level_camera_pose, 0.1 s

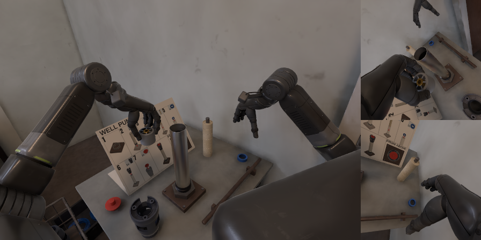R 211 395 604, 0 100 0, -33 0 94, 96, tips 15 -12 123, 21 106 124, 4 106 125, -13 107 122, -28 104 102. L -128 322 490, 0 100 0, -78 0 -62, 38, tips 15 -21 124, 22 -74 126, 4 -75 126, -12 -66 122, -27 -69 110. Base. Camera 665, -4 50 87, 100 7 0
R553599401500600500467500594096t500500500i500500500m500500500r500500500l500500500 L468580373500600500422500438038t500500500i500500500m500500500r500500500l500500500 B500500500

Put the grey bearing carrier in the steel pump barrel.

L476569377500600500425500434023t503470490i499521494m500513496
